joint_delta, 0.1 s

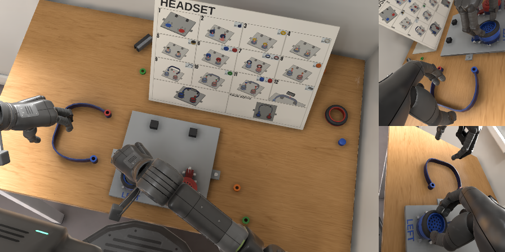R joints 20 24 -54 129 25 -80 12, 287 5 67, 0 -1 -100, 57 82 0, 36, tips 15 20 124, 23 70 125, 6 71 124, -10 40 66, -21 39 60. L joints 56 75 -80 129 61 -40 9, 339 211 100, 1 0 -100, -64 77 -1, 62, tips 15 -8 125, 24 -85 125, 6 -85 126, -10 -40 66, -22 -39 59. Torso joints 301. Base. Camera 55 -177 1083, 35 7 -93, 21 -98 1

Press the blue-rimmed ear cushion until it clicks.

R498501500503497502500474t502523494i499491498m500490497r500500497l500500497 L501502501504500499502501t500500500i500499500m500500500r500500500l500500500 B500500500
